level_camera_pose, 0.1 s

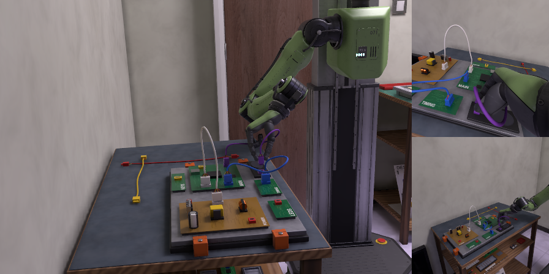R 136 406 1217, -2 90 -43, -100 -2 1, 3, tips 14 34 124, 16 59 126, 6 45 62, -11 43 56. Base. Camera 1271, -1 27 96, 100 5 0
R534601554498590457400498501003t500500500i500500500m500500500r500500500 B500500500

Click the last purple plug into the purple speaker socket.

R534603554498590457400498501000t502518494i503481493m500500501r500499500
